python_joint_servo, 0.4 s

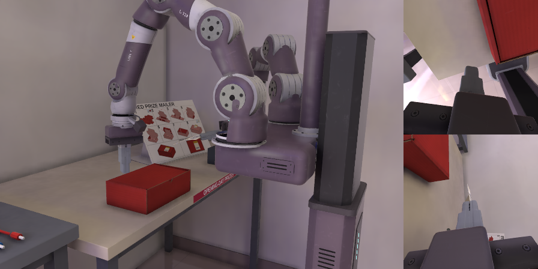R joints 48 33 56 97 -91 -83 -95, 393 -226 175, 72 69 -12, 9 8 99, 0. L joints 5 21 25 110 -1 25 -34, 397 216 153, -1 0 -100, -50 -87 0, 0. Torso joints 730. Base. Camera -274 950 435, 49 -85 -18, -87 -50 2
right.servo_j([0.833, 0.576, 0.971, 1.687, -1.587, -1.448, -1.659])
right.gripper.move(0.000)
left.servo_j([0.079, 0.361, 0.435, 1.916, -0.010, 0.434, -0.591])
left.gripper.move(0.000)
torso.move(0.730)
base.move(0.000, 0.000, 0.000)

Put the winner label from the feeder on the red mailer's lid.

right.servo_j([0.334, 0.496, 1.040, 1.854, -1.080, -1.563, -1.789])
left.servo_j([0.081, 0.345, 0.457, 1.904, -0.007, 0.439, -0.594])
